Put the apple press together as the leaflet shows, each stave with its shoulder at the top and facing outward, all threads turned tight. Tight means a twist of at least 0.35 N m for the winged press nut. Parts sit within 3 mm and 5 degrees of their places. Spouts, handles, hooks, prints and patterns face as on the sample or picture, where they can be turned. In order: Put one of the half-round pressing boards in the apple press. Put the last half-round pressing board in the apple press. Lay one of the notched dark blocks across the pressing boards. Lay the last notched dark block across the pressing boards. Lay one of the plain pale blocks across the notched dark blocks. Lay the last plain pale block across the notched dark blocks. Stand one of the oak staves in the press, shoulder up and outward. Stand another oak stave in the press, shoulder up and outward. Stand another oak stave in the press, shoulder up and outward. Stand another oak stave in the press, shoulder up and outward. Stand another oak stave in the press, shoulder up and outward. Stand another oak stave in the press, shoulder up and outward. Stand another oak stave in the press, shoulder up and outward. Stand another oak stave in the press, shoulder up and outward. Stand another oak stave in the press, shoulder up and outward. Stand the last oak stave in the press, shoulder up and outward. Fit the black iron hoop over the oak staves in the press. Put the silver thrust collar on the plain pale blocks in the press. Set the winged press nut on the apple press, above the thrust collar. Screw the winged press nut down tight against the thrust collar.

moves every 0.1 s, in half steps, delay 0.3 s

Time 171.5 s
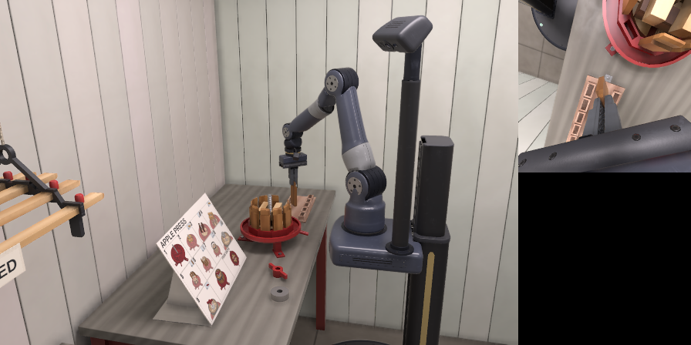C518 R531661688500600500408500460005e571549639

R468496418498478499500
R478502449500486500500
R487506476
R495506492
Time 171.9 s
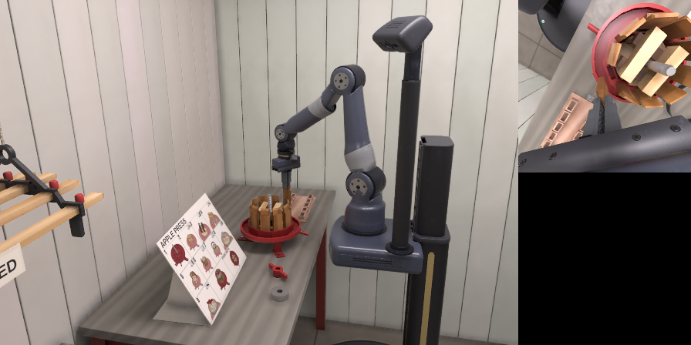C518 R523657666500600500419500441005e575545627

R498504495
R499502497
hold
hold
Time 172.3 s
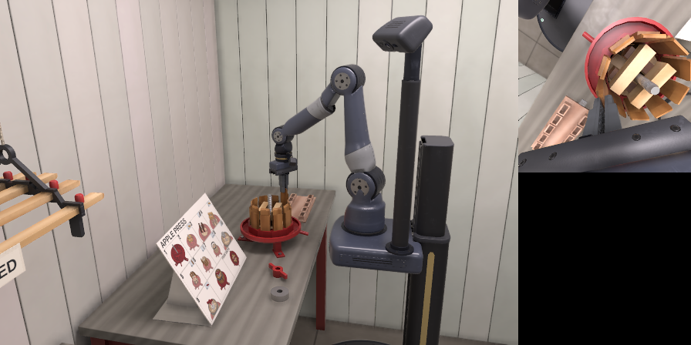C518 R521658661500600500422500438005e574545625

hold
R499502497
R499506497499500497500
R501510498
R500512500
R501512498
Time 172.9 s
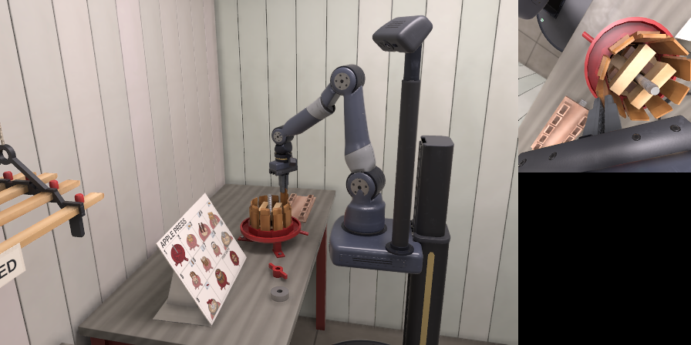C518 R521659661500600500422500438005e574545625

R499512497
R499510497
R499512497
R501512498
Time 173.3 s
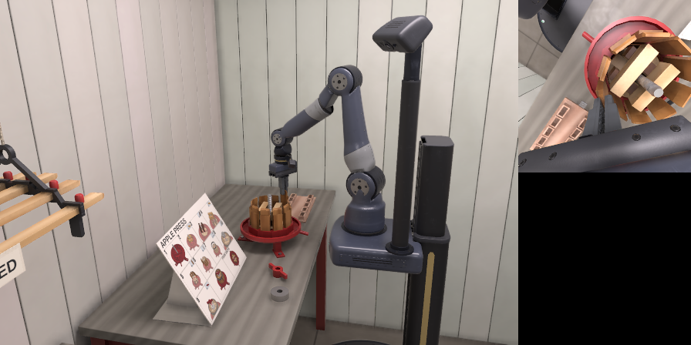C518 R521661662501600499422500438005e572546626

R501512498
R501512498
R499512497
R499510497
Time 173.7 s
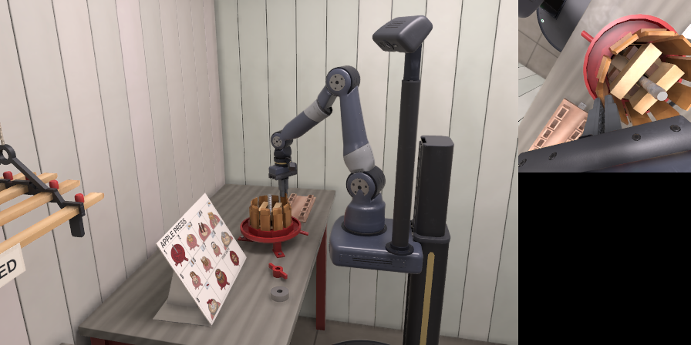C518 R521663662501600499422500438005e570546628

R499510497
R501512498
R501512498
R499510497
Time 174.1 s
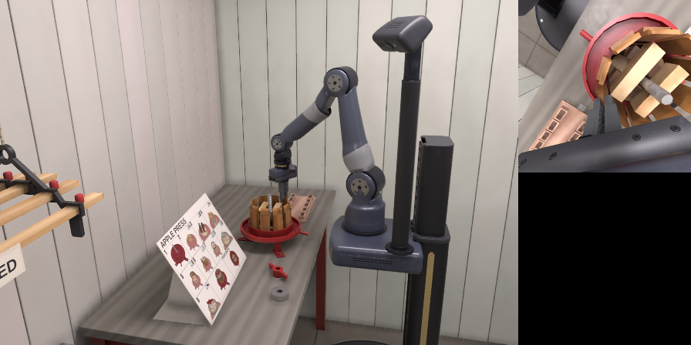C518 R521666662501600499422500438005e569547629

R499508497
hold
hold
R501502498500500500515
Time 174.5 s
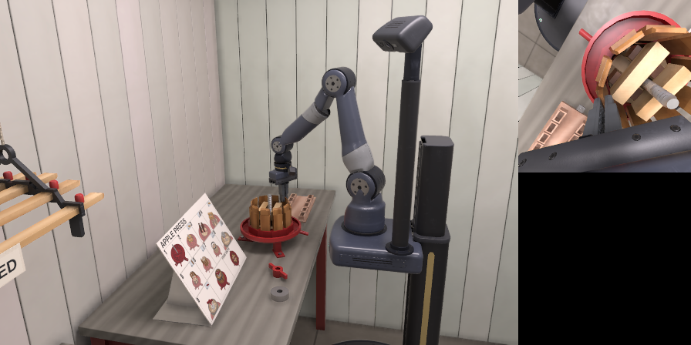C518 R521668662501600499422500438005e567547630

hold
hold
hold
R499496497
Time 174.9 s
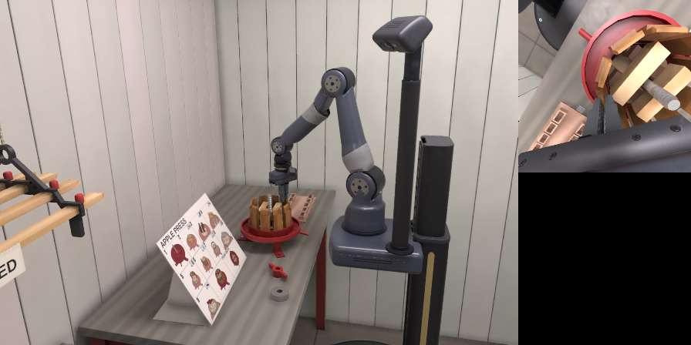C518 R521668662501600499422500438010e567547630

R499488497
R497476497
R492462499
R476458506500498500504
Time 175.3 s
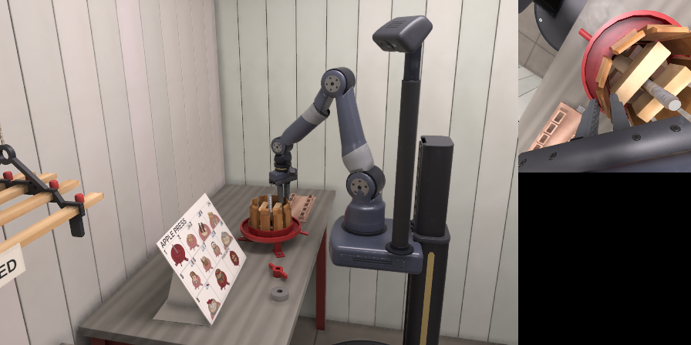C518 R521668662501600499422500438020e567547630

R449470518
R420486528500496500500
R398498533
R389504536500496500500
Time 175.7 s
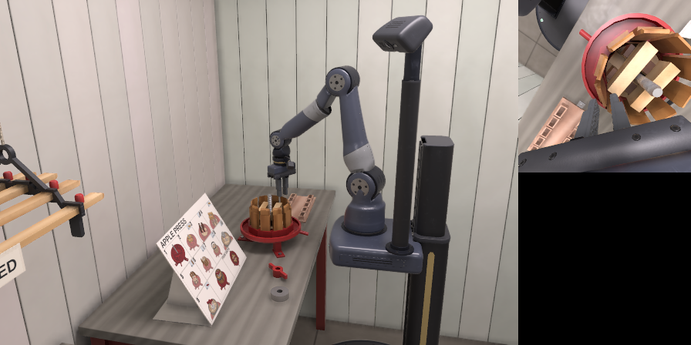C518 R518661662501600499422500437024e570546628

R386508539501496503500
R388516540501496503500
R396532534
R408552530502496501500
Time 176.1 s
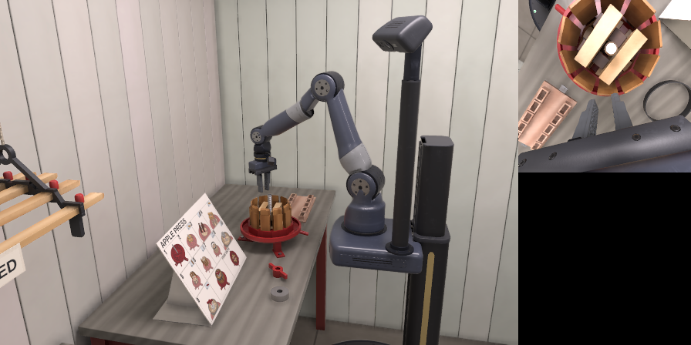C518 R498659670502600499424500435024e556552634

R423576525
R430594523501498503500
R434600523501498503500
R439598520
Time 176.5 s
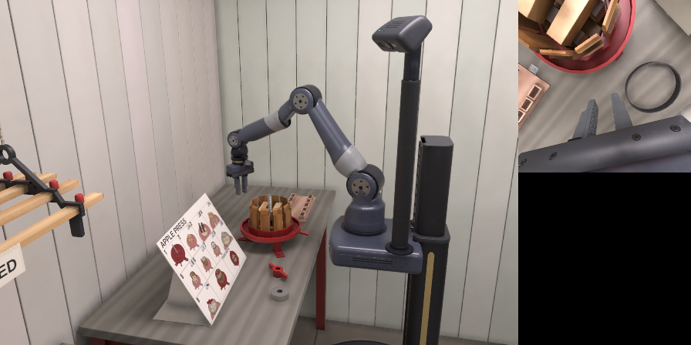C518 R475666678501600499425501433024e538565642

R449592518499498502500
R461576513
R478548507
R491524501
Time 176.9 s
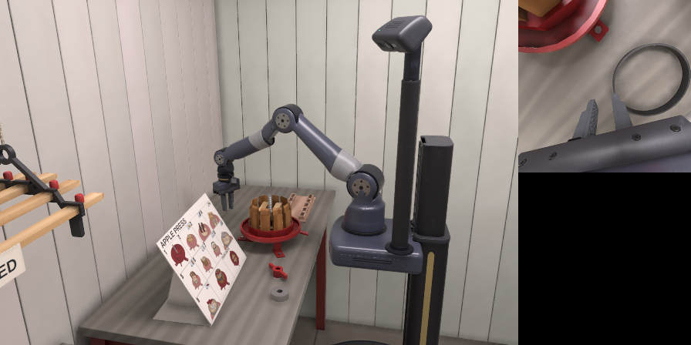C518 R460687683501600500427500432024e523583649

R498510499
R501504498502500501500
hold
hold
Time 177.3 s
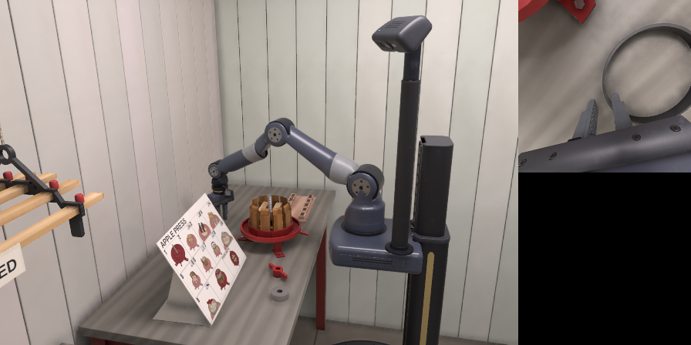C518 R454699685501600499427500432024e517595652

hold
R501508496
R502518494
R502528494
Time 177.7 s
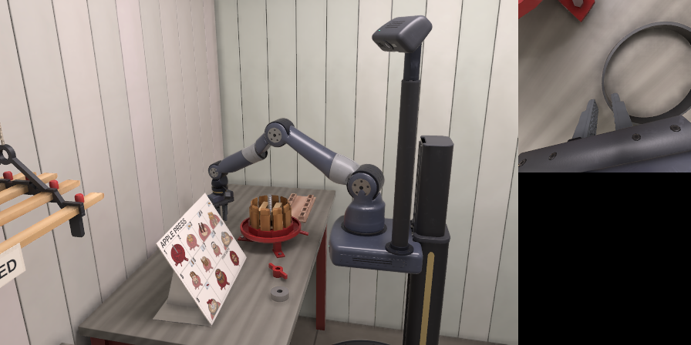C518 R454699685500600500427500432024e517595652

R501532496
R501528498
R501522498
hold
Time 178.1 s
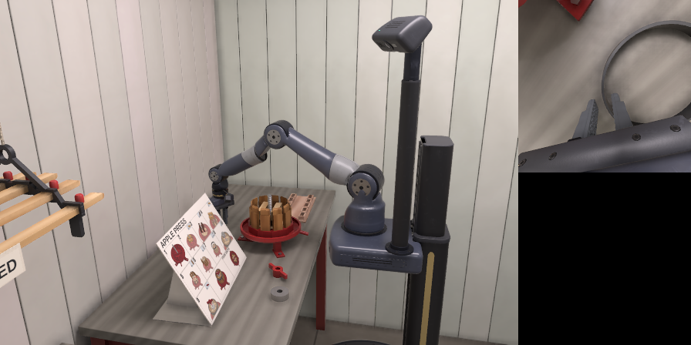C518 R455704685500600500427500432024e516597652

R501502498
R501498496500500500476
R501500496
hold
